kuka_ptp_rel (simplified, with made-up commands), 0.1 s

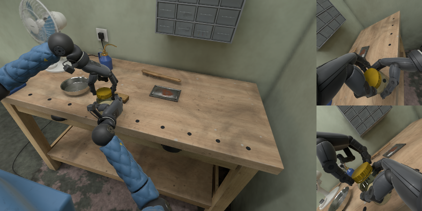R joints 40 11 -49 118 -14 -62 122, 572 46 90, 50 83 -23, 86 -52 0, 59, tips 17 10 124, 27 84 125, 6 86 124, -16 88 121. L joints 90 22 -57 95 -110 86 -161, 570 36 145, 0 3 -100, -68 73 2, 52, tips 12 -10 123, 26 -78 124, 6 -79 125, -13 -41 58. Torso joints 270. Camera 91 -314 544, 74 18 -64, 28 -96 5

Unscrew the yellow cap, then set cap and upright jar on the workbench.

R: GRIP(43.9)
L: PTP_REL {A1 1.12, A2 -1.25, A3 -1.86, A4 1.58, A5 -4.96, A6 4.33, A7 12.42}
L: GRIP(37.3)
L: SET_thumb({thumb_x 2.1, thumb_y -1.5, thumb_z 0.5})
